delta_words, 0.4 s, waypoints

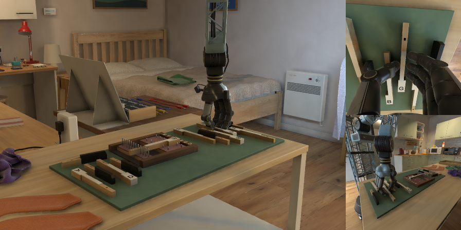R 169 436 1483, 4 100 3, 73 -5 68, 16, tips 0 -21 176, 30 19 178, 0 19 178, -30 19 178. Camera 473, 0 26 97, 100 0 0

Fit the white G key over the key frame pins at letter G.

R right 0 close 16t500508500i500493500m500493500r500493500
